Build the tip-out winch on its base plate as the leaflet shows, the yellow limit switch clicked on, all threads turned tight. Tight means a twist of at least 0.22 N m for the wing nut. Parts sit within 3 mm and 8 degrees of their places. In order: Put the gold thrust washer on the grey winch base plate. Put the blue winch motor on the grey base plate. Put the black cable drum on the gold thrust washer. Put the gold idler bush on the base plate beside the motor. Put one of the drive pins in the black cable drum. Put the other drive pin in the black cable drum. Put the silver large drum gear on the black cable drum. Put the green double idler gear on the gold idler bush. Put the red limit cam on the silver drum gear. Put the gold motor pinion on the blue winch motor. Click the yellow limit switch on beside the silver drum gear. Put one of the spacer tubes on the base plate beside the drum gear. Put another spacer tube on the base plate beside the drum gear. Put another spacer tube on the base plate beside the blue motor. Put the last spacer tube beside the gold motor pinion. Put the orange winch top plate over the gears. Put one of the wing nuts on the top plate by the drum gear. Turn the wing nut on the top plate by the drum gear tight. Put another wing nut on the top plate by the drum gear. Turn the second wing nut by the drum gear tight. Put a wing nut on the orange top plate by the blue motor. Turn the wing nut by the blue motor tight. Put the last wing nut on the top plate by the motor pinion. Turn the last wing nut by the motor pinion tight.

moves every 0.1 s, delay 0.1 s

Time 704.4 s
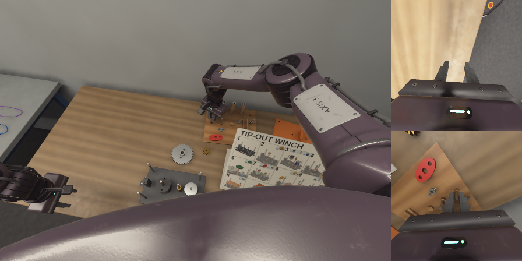C561 R521685366500600500422500562012e554570314 L388668271500600500490500400039e370553213 E490560

R501499499
hold
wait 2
R501486498
R500473497
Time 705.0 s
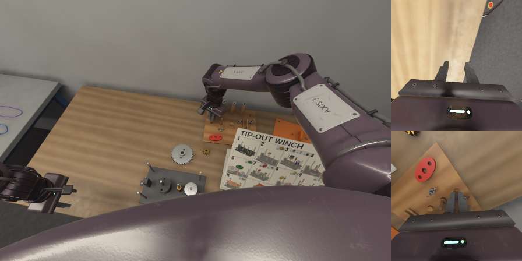C561 R521685366500600500422500562007e554570314 L388668271500600500490500400039e370553213 E490560

R496468489500498501500
R489468477500496501500
R480470463500494500500
R473473452499492499500
